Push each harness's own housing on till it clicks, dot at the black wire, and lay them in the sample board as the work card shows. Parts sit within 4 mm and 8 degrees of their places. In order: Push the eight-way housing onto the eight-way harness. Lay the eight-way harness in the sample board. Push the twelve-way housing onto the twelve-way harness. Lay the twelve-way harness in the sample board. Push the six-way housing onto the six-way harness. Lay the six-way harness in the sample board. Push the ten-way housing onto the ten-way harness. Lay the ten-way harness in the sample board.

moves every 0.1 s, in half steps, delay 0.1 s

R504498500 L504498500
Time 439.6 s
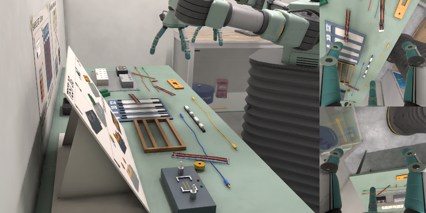C520 R567570685500600500452500412142t500418647i571541647m429541647e635522707 L518563574500600500548500588142t500582647i571459647m429459647e528517506

hold
hold
hold
hold
hold
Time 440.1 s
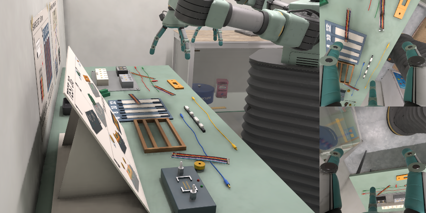C520 R567570685500600500452500412142t500418647i571541647m429541647e635522706 L518563574500600500548500588142t500582647i571459647m429459647e528517505

hold
hold
hold
hold
hold
hold
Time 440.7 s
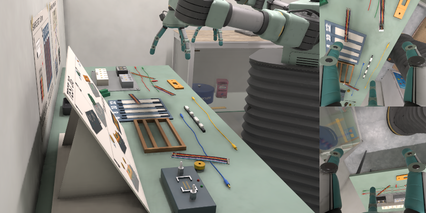C520 R567570685500600500452500412142t500418647i571541647m429541647e635522707 L518563574500600500548500588142t500582647i571459647m429459647e528517505

hold
hold
hold
hold
hold
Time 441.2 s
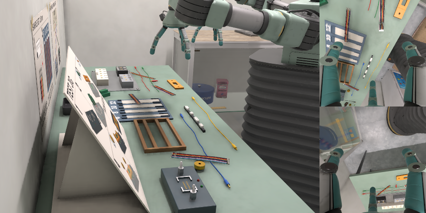C520 R567570685500600500452500412142t500418647i571541647m429541647e635522707 L518563574500600500548500588142t500582647i571459647m429459647e528517506

hold
hold
hold
hold
hold
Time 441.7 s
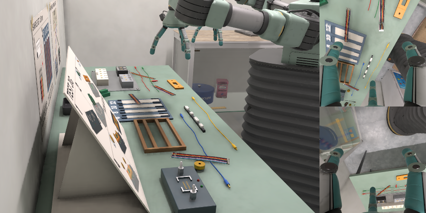C520 R567570685500600500452500412142t500418647i571541647m429541647e635522707 L518563574500600500548500588142t500582647i571459647m429459647e528517506

hold
hold
hold
hold
hold
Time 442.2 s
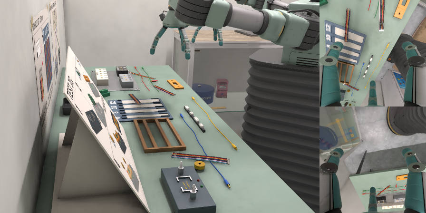C520 R567570685500600500452500412142t500418647i571541647m429541647e635522707 L518563574500600500548500588142t500582647i571459647m429459647e528517506

hold
hold
hold
hold
hold
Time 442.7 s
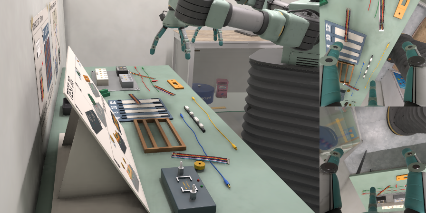C520 R567570685500600500452500412142t500418647i571541647m429541647e635522707 L518563574500600500548500588142t500582647i571459647m429459647e528517506

hold
hold
hold
hold
hold
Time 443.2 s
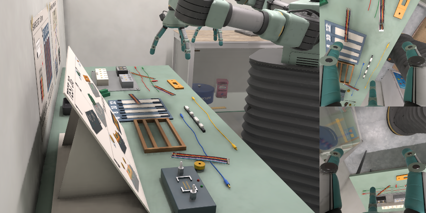C520 R567570685500600500452500412142t500418647i571541647m429541647e635522707 L518563574500600500548500588142t500582647i571459647m429459647e528517506

hold
hold
hold
hold
hold
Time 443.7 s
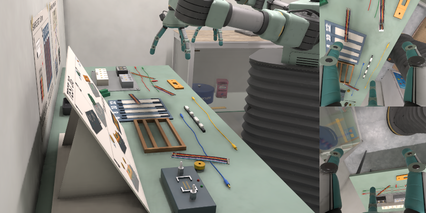C520 R567570685500600500452500412142t500418647i571541647m429541647e635522707 L518563574500600500548500588142t500582647i571459647m429459647e528517506

hold
hold
hold
hold
hold
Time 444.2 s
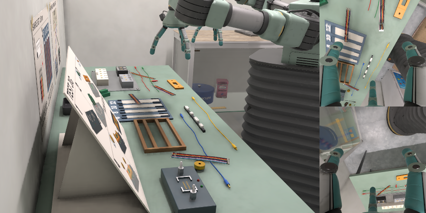C520 R567570685500600500452500412142t500418647i571541647m429541647e635522707 L518563574500600500548500588142t500582647i571459647m429459647e528517506

hold
hold
hold
hold
hold
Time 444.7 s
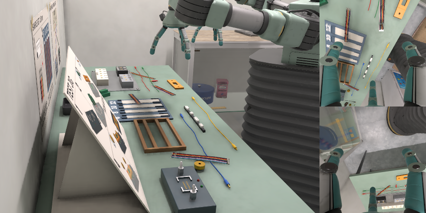C520 R567570685500600500452500412142t500418647i571541647m429541647e635522707 L518563574500600500548500588142t500582647i571459647m429459647e528517506

hold
hold
hold
hold
hold
hold
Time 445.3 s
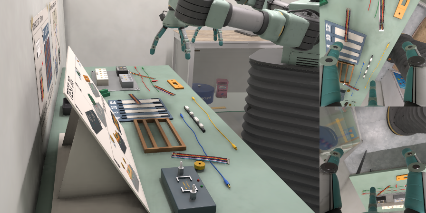C520 R567570685500600500452500412142t500418647i571541647m429541647e635522707 L518563574500600500548500588142t500582647i571459647m429459647e528517506

hold
hold
hold
hold
hold
